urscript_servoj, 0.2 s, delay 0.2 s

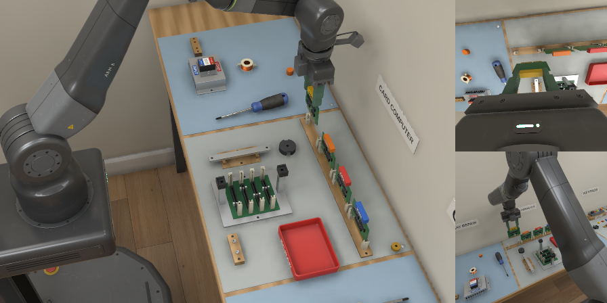R joints -15 49 64 -1 64 15, 674 91 174, 5 0 -100, 0 -100 0, 47. Torso joints 486. Base. Camera 255 -790 1121, 15 62 -77, 97 -24 0
servoj([-0.2552, 0.8560, 1.1212, -0.0122, 1.1104, 0.2556])
rq_move(146)
set_torso([0.486])
set_base([0.000, 0.000, 0.0000])

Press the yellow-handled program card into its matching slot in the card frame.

servoj([-0.1816, 0.7025, 1.3665, -0.0078, 1.0414, 0.1806])
rq_move(170)
set_base([0.000, 0.000, 0.0002])
